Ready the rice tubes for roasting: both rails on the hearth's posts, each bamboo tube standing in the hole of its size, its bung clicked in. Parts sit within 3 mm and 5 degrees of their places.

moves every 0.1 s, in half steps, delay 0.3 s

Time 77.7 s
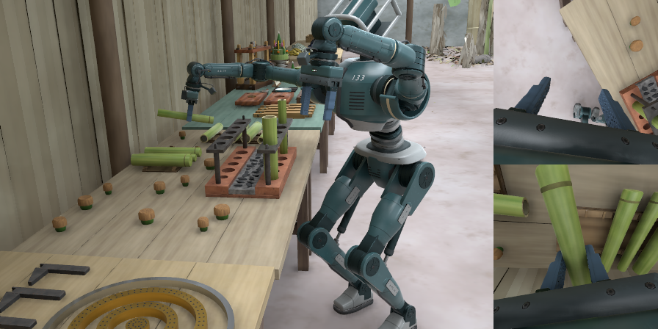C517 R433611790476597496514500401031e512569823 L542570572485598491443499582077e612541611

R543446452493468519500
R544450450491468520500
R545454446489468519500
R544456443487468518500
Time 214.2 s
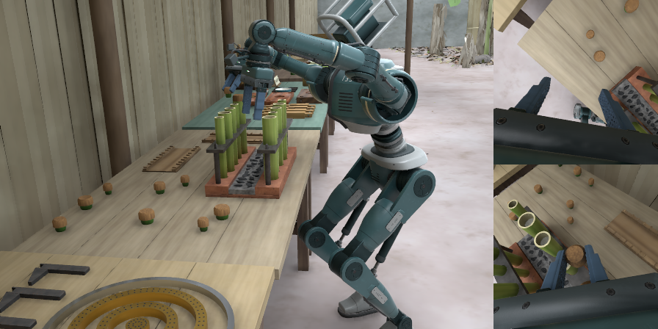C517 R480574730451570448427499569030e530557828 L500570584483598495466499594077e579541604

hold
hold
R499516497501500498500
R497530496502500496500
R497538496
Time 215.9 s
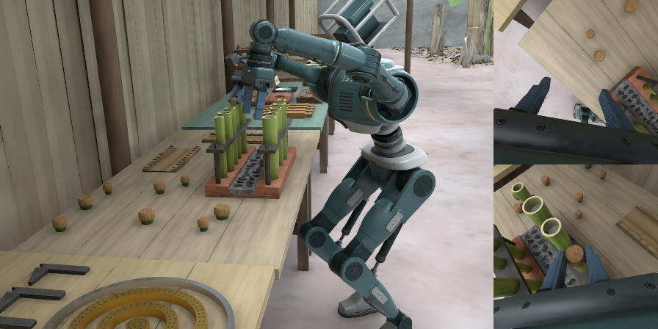C517 R484584726452569446425500566030e528559827 L501570584483598495466499594077e579541604

R500504500501500498521
R498500499
hold
R498498499500500500500
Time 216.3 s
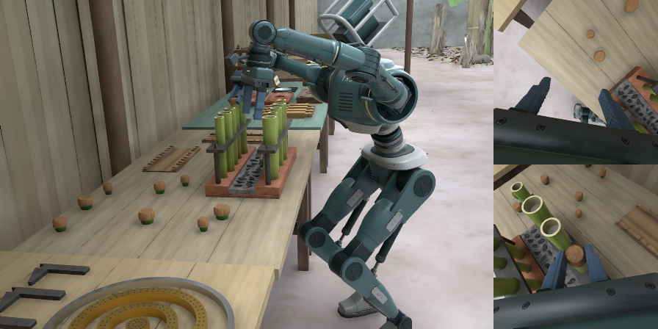C517 R484584726453570446425500566030e528558827 L500570584483598495466499594077e579541604

hold
hold
hold
hold
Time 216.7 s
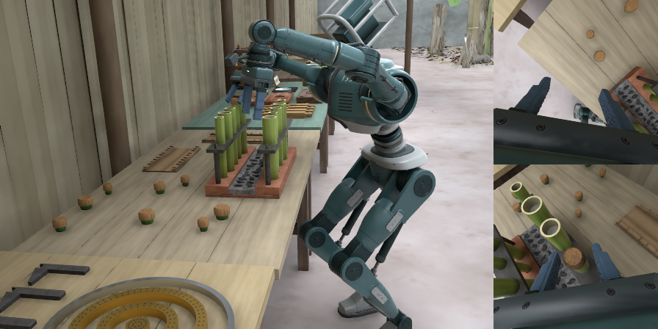C517 R484584726453570446425500566051e528558827 L500570584483598495466499594077e579541604

hold
hold
hold
hold
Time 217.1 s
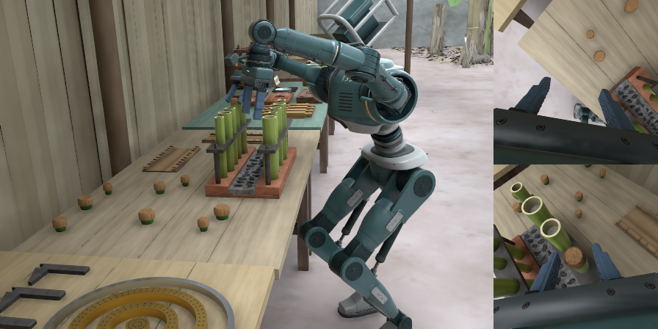C517 R484584726453570446425500566051e528558827 L500570584483598495466499594077e579541604

hold
hold
hold
hold
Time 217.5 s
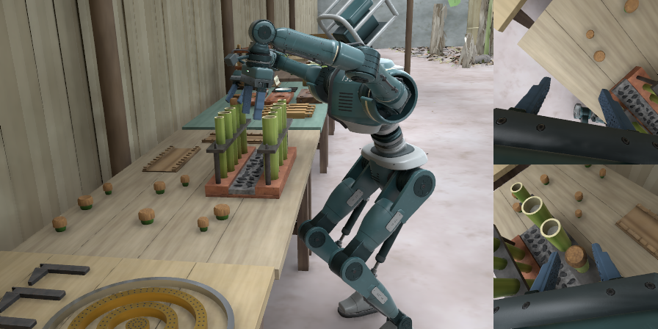C517 R484584726453570446425500566051e528558827 L500570584483598495466499594077e579541604

hold
hold
hold
hold
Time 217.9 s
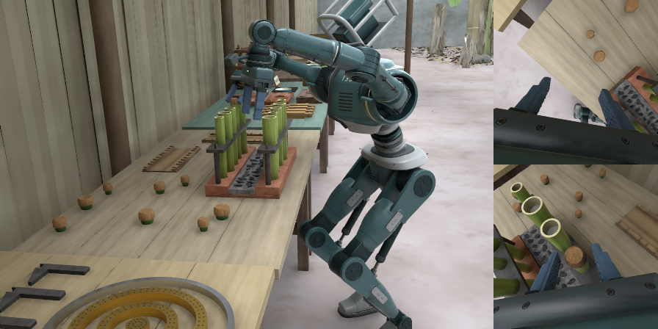C517 R484584726453570446425500566051e528558827 L500570584483598495466499594077e579541604

hold
hold
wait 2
R506484505 L516516494501500498500
R511464514500502500500 L534534489503502495500
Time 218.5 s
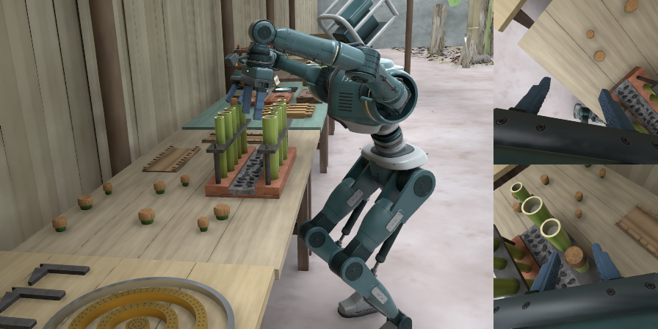C517 R484584726453570446425500566051e528558827 L500570584483598495466499594077e579541604

R510442527500508500500 L553554481502502490500
R503430541499516502500 L564566477503502488500
R492424560501526503500 L572576474504504486500
R480426575501532503500 L577578472505504485500
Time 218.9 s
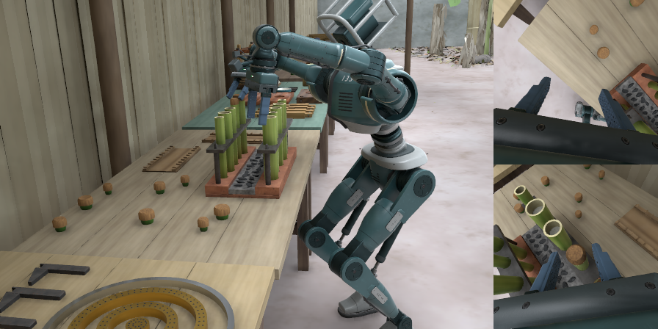C517 R485580727453570446425500566051e529557828 L504573583485599495466499594077e582542602

R469436585503536504500 L578578470504504482500
R462446590503536504500e522494515 L578576470504506482500
R457456592503536504500 L578570470503506484500
R453462595503538504500 L574564470504504486500
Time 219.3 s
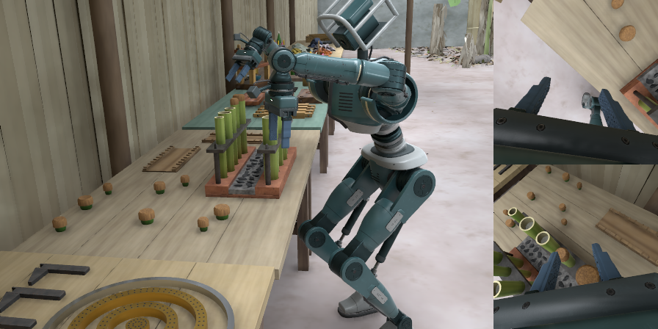C517 R484565739444569455437499577051e533556831 L518588578494600498468500595077e594549593

R450472598503538504500 L558552476502502490500
R446478596503536504500 L542540482502502492500
R446484592504532502500 L522520491
R447488584504530502500 L508506497
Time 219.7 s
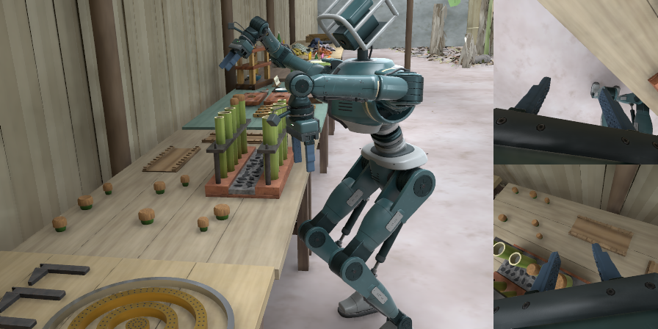C517 R474555760431568475462496593051e537555833 L536604571506600501472501596077e604556588

R455492567502522501500
R465496550502516501500e504498502
R481498526
hold
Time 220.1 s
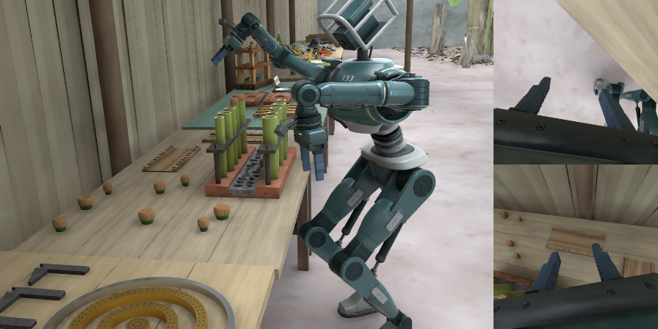C517 R464552777427568490482495598051e538557834 L540608570509600502473501596077e608559587

R498500499
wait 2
B500502498
B500504494
B499507490
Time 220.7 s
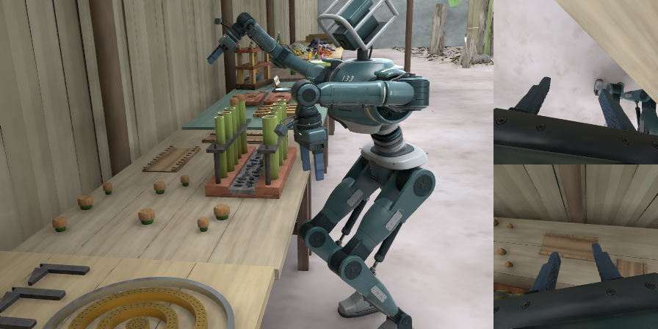C517 R459551783426568496489494599051e538556834 L540608570509600502472501596077e608559587

B498509486
B498512482
B498515477
B498518473
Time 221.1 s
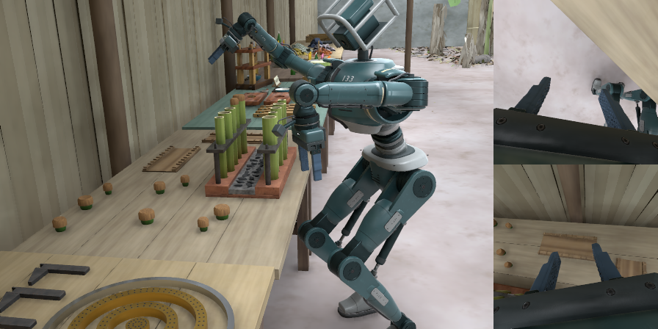C517 R460551784426568497490494599051e540556834 L538608570509600501474501597077e607559586

B498521469
B498523466
B497525462
B497528459
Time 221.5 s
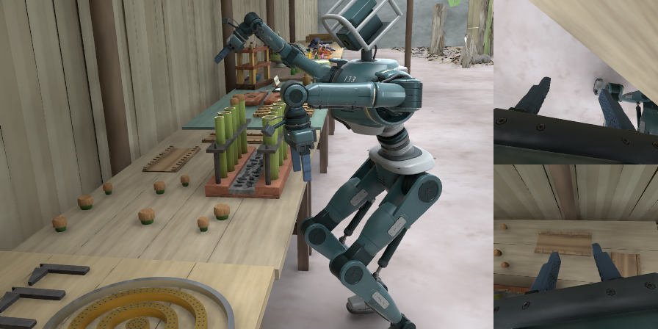C517 R467551788426568501496494600051e550556833 L531608569509600501480501598077e601559581

B497530456
B497532453
B497533450
B497535447
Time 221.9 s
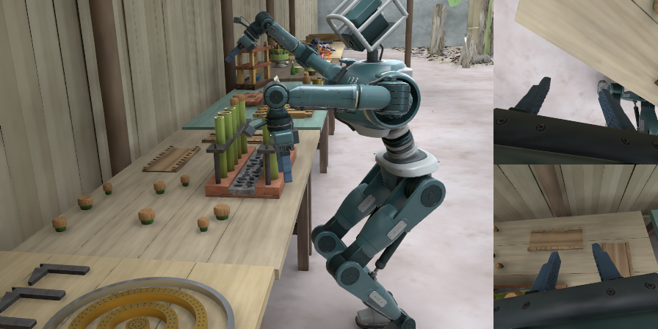C517 R480551793427568509507494600051e567556829 L520608569509600500491501600077e590559573

B496537445
B496538444
B496539442
B497540440
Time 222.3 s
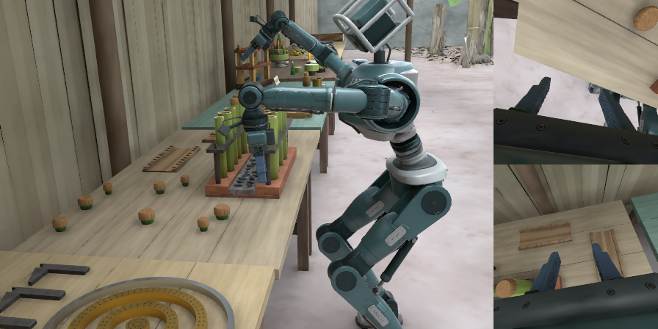C517 R497551798429568520521494598051e588556821 L504608570509600499505501600077e574559565

B497541439
B497541438
B496542438
B496542437
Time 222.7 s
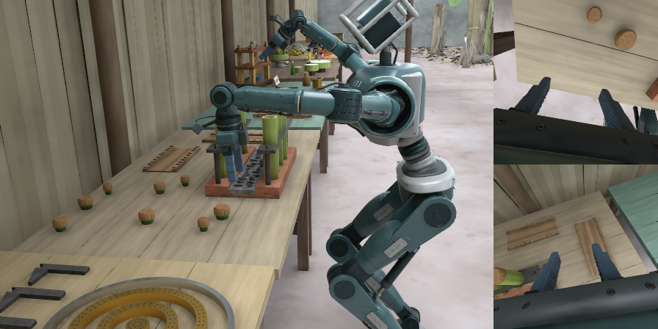C517 R517551801433568531537494593051e611556808 L487608575508600497522501598077e555559558

B496542437
B497542437
B497542438
B496541439
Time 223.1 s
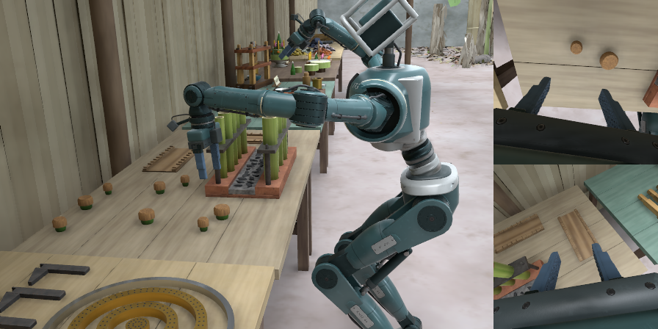C517 R540551800440568543553494584051e633556790 L469608583508600496539501592077e533559554

B496540441
B496539442
B497538444
B497536445
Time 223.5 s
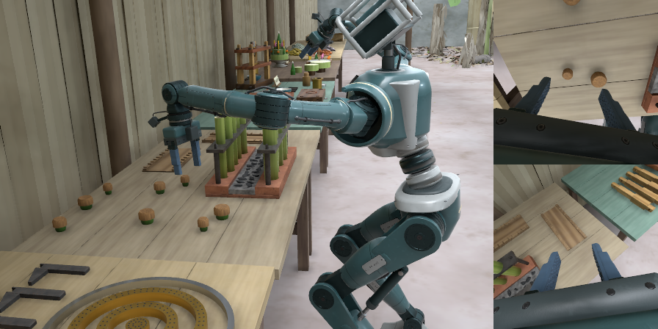C517 R561551795449568553568494573051e652556769 L452608595507600494555501584077e510559555

B497535448
B497533450
B497532453
B497529456
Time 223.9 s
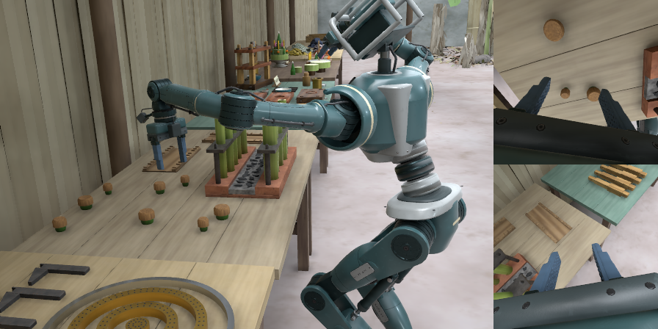C517 R578551788457567560578494563051e665556747 L441608606506600493566501575077e490559559

B497527459
B497525463
B497523466
B498520470
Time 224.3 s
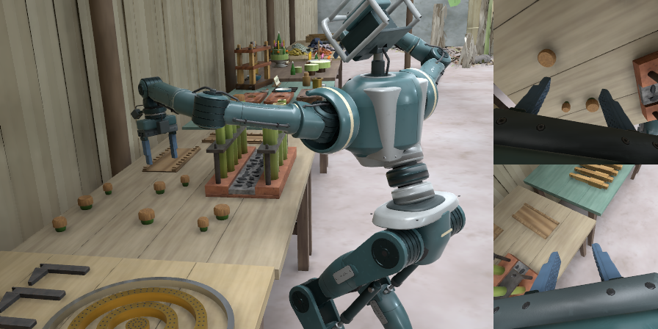C517 R595551779467568566587494550051e673556726 L431608620505600493577501563077e474559564

B498517474
B498515478
B498512482
B499509486
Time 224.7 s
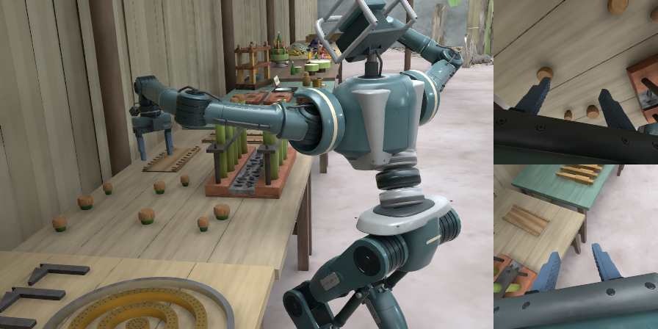C517 R605551771474567569591494541051e677556711 L426608629504600492583501555077e463559570

B499506490
B500504495
hold
hold
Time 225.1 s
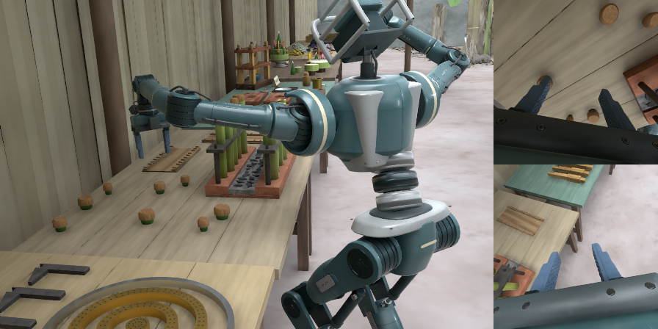C517 R610551766478568570593494536051e679556703 L423608635504600492586501551077e457559573

hold
hold
hold
L496516485
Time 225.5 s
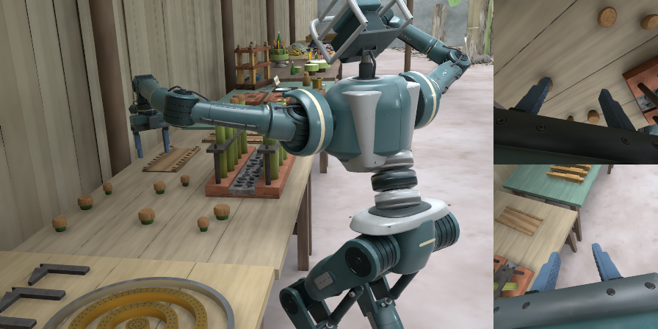C517 R610551766478568570594494535051e679556701 L423608636504600492587501550077e456559574

L492534465
L489554444495502497500
L488564430491502496500
L488570422488502492500
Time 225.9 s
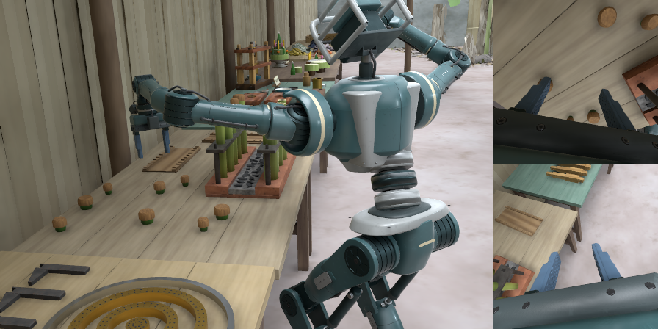C517 R610551766478568570594494535051e679556701 L422609635503600492587501550077e456560573

L489572415486502491500
L492568414486502493500
L494562418487502494500
L498550435491502496500
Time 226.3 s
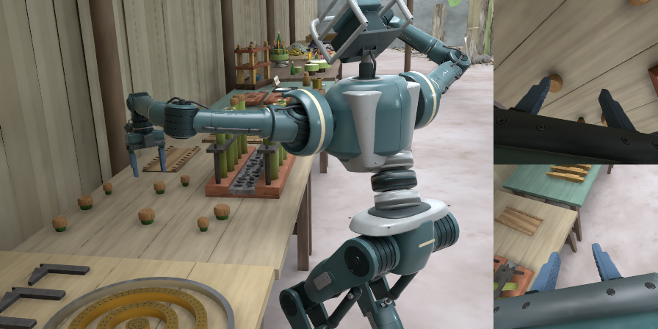C517 R610551766478568570594494535051e679556701 L420621621506599487587501549077e457566565

L500540453495500497500
L500522476496500498500
hold
hold
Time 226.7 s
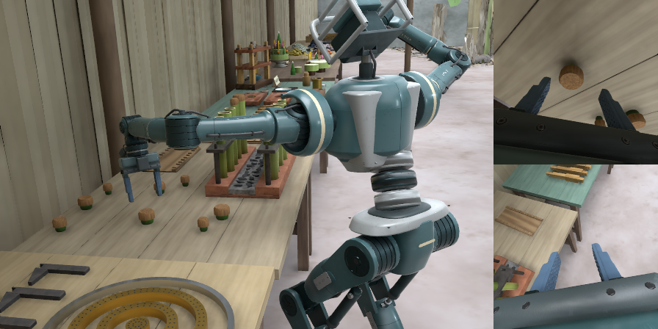C517 R610551765478568570594494535051e679556701 L419634605511597478588501547077e458571558

hold
hold
L499516502
L499532502
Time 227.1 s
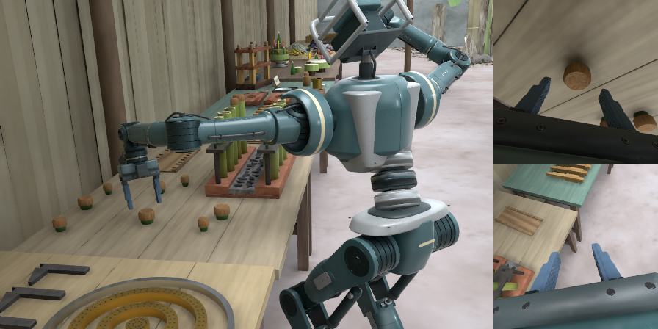C517 R610551766478568570594494535051e679556701 L419637602511596476588501547077e459572556

L500542500
L502538501
L502524501
hold
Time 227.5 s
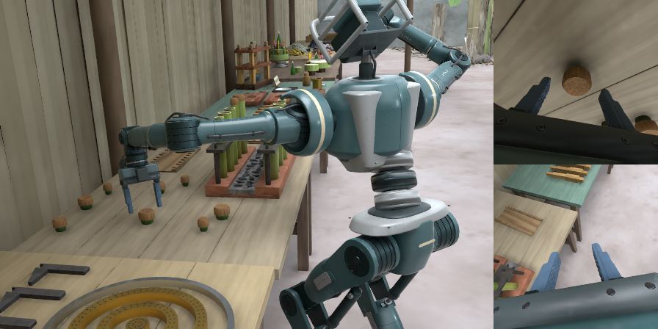C517 R610551766478568570594494535051e679556701 L419641602511596476588501547077e459572557

hold
hold
L500500500502500501460
L500500500502500501460
L500500500500500500460
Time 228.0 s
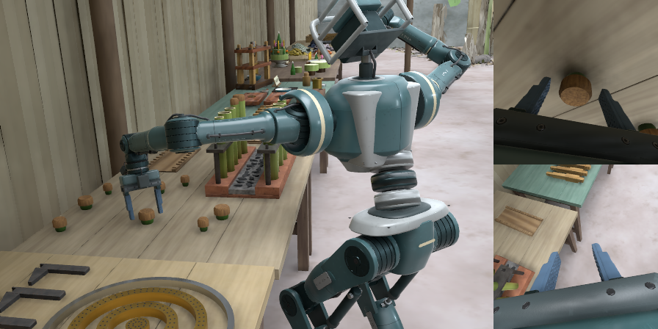C517 R610551765478568570594494535051e679556701 L419645602511596476588501547077e458573558

L500500500500500500460
L500500500500500500460
L500500500500500500460
L500500500500500500490
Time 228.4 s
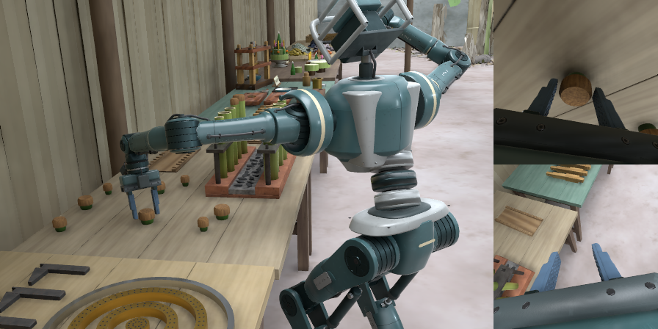C517 R610551765478568570594494535051e679556701 L419645602511597477588501547051e458573557

L500500500500500500490
L500490500500500500490
L502470501
L514450509500494500500
L534438522500488500500
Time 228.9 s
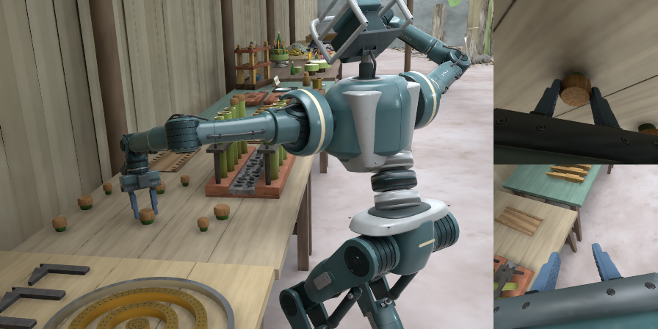C517 R610551766478568570594494535051e679556701 L419645602511597477588501547046e458573557

L554432536498484499500
L566432547498480499500
L570432553500478500500
L574436555500478500500
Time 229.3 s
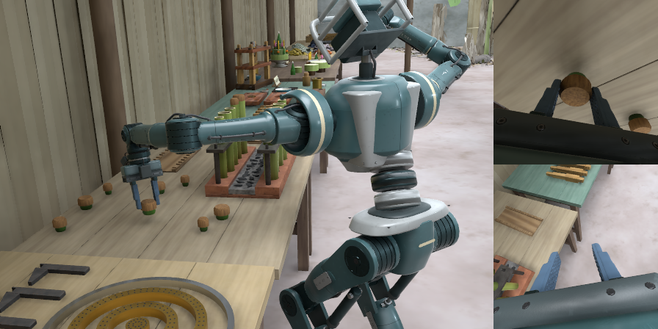C517 R610551765478568570594494535051e679556701 L422636604512597478586501551046e459572556

L576438555501476498500
L575440557499474497500
L574440559501474498500
L575442562501474498500e493466539
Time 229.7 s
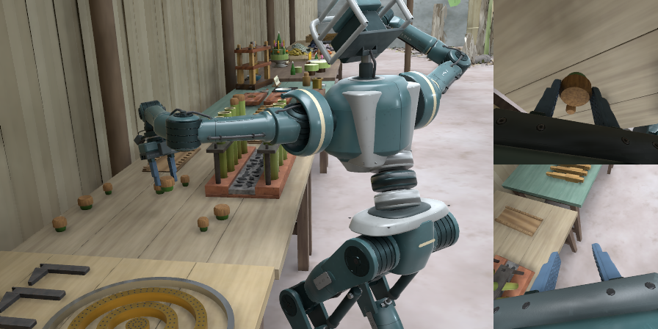C517 R610551765478568570594494535051e679556701 L436622615514597480578502563046e459570557

L577444563500472500500
L576444564500472500500
L576448564501472498500
L573450565501472498500
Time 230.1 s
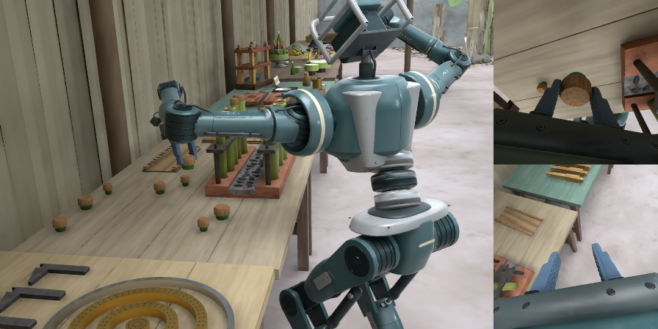C517 R610551765478568570594494535051e679556701 L452610627519597483565501576046e457565563

L572450567500472500500
L573450570500470500500e507454561
L573452570501470498500e511452561
L572454572501470498500
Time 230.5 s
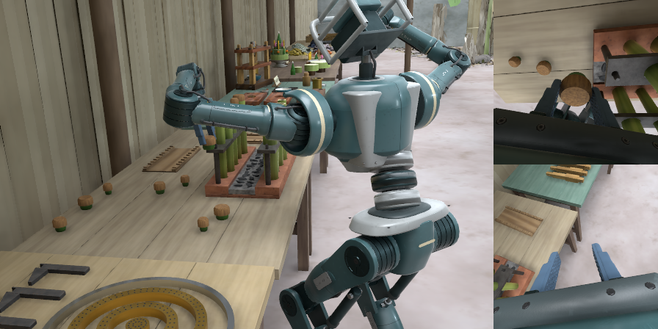C517 R610551765478568570594494535051e679556701 L468599641522597488548500588046e456558573

L573458576501472498500
L572460578500472500500
L571462580500472500500
L568464581502472501500
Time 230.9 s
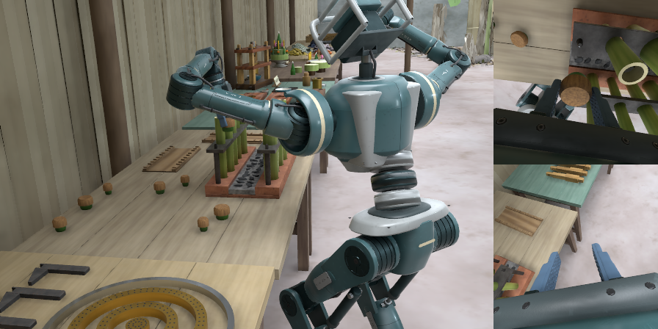C517 R610551765478568570594494535051e679556701 L483589655524597493529500596046e458549586

L567468582503472499500e542460571
L566472584501474498500
L564478590500474500500
L562484593500474500500
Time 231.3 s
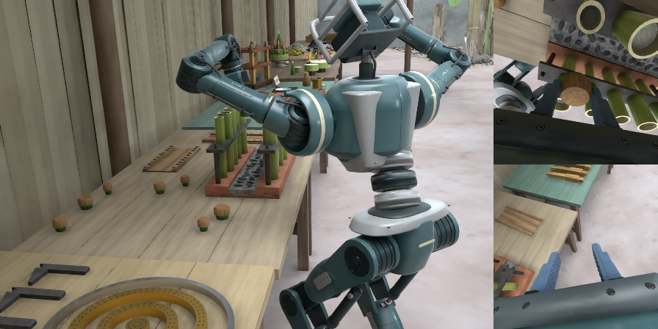C517 R610551765478568570594494535051e679556701 L498581672525597498509500600046e464541602

L558490593502476501500
L557498595503476499500
L552504595503478499500
L548510591500480500500
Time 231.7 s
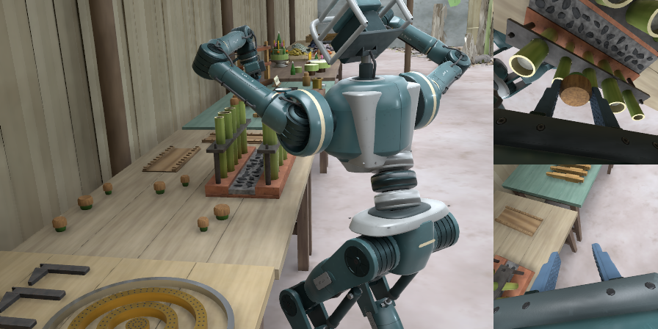C517 R610551766478568570594494535051e679557701 L511576691525597502490500599046e475534618

L539512576502484501500
L533512557502488501500
L519508535502492501500
L508504515
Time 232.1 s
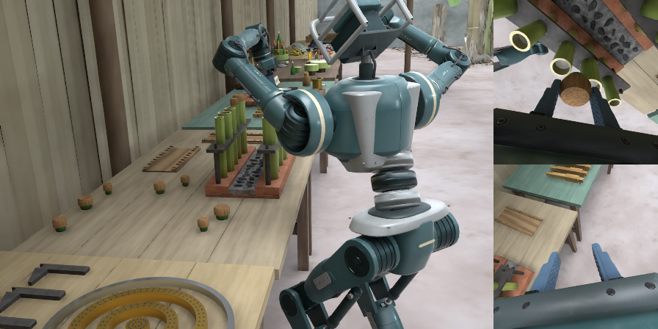C517 R610551766478568570594494535051e679557701 L522576710525597506474500597046e489535635

hold
L498500499
hold
L499508502
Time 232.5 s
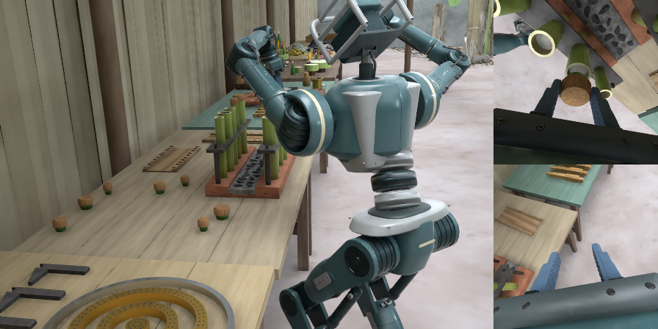C517 R610551766478568570594494535051e679557701 L527578719524597509468499595046e496537642

L499522502
L497532501
L497536501
L500536500
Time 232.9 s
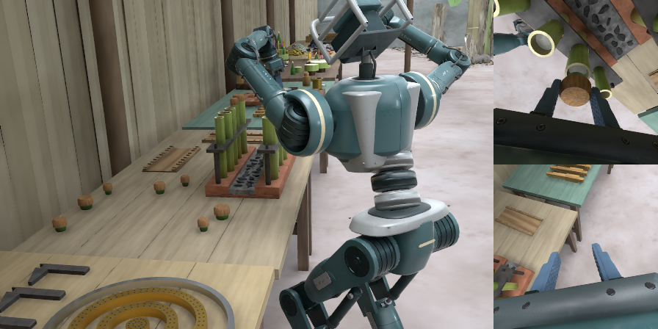C517 R610551765478568570594494535051e679557701 L527579719524597509468499595046e496537642

L500536500497500501500
L500538500496500500500
L500546500493500501500
L498544499493500501500
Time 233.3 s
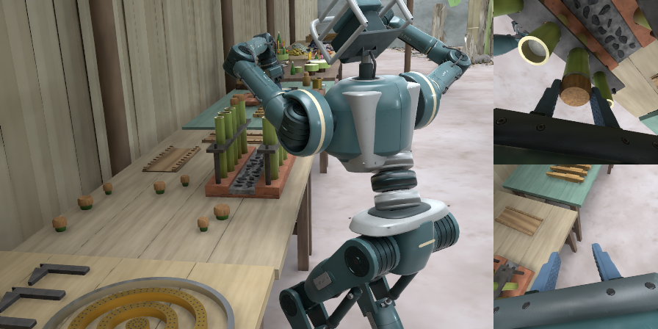C517 R610551765478568570594494535051e679557701 L527585719524597509468499595046e493539642

L498546499
L498538499
L498522499496504505500
L500516500
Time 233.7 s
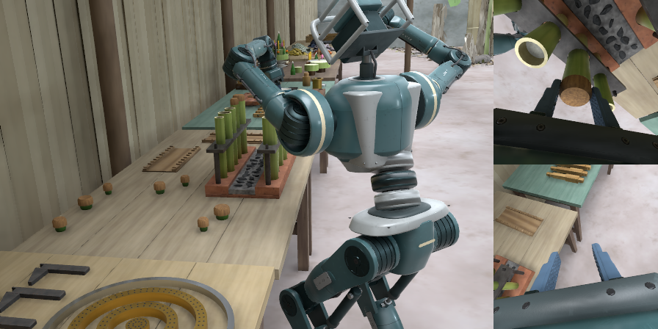C517 R611551765478567571594494535051e679556701 L527587719525596509468500595046e493540642

L500514500498504504500
hold
hold
hold
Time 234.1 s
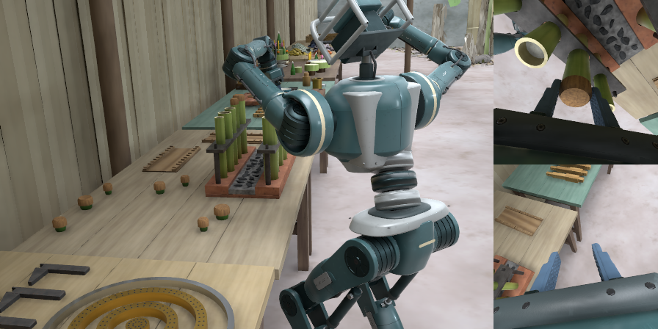C517 R610551765478568570594494535051e679557701 L527587719525597508467500595046e493540642

L498508499499502502520
L498502499500500500500
L500494500
hold
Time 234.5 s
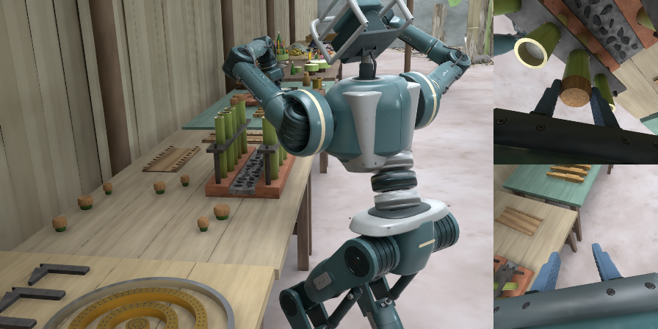C517 R610551765478567570594494535051e679557701 L527587719525597508468500595047e493540642

hold
L499500502
hold
hold
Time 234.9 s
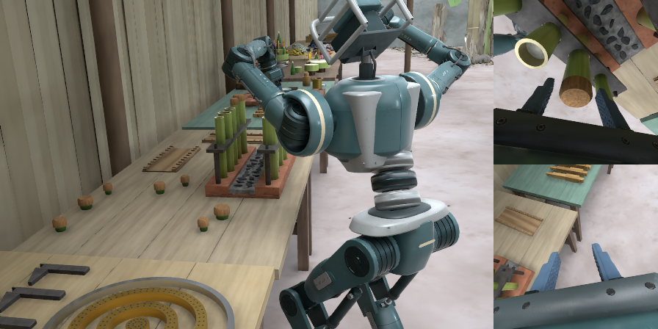C517 R610551765478568570594494535051e679557701 L527587719525597508468500595066e493540642

hold
hold
hold
L500502500
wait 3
L486486496500500500492
L469470490
L448454484501498498500
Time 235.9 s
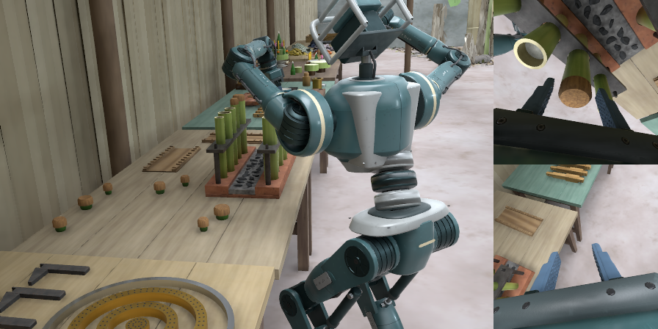C517 R610551765478568570594494535051e679557701 L527587719525597508468500595066e493540642

L431448477
L414452471502496496500
L403464466502494496500
L396478462501492494500
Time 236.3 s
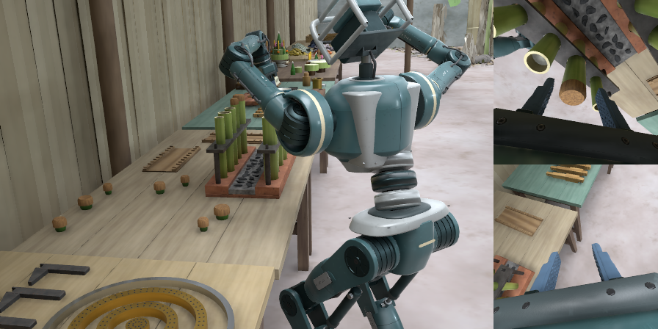C517 R610551766478568570594494535051e679557701 L519581717525596509467500594066e491539639

L395490460501492494500e452502451
L395500460503490495500
L397506456503490495500
L400518455503490495500
